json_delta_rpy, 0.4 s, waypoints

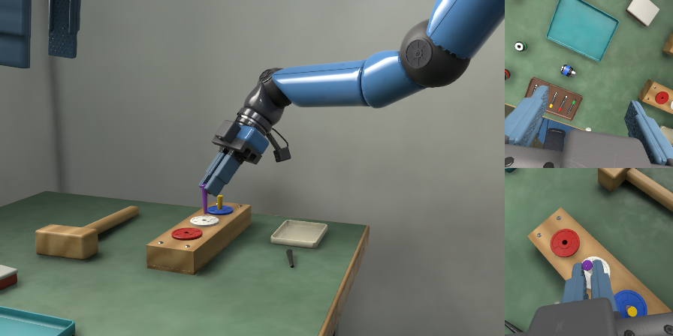R 599 -417 957, 46 46 -76, 72 -69 1, 10. L 662 -11 1196, 15 -6 -99, 9 -99 7, 94. Camera 360 482 1196, 17 -96 -22, -98 -18 0

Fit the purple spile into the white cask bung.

{"right": {"position": {"x": 0.4, "y": -2.1, "z": -2.9}, "rotation": {"roll": 2.0, "pitch": -0.9, "yaw": -1.3}, "grip": 0.00}, "left": {"position": {"x": 0.0, "y": 0.2, "z": 0.0}}}
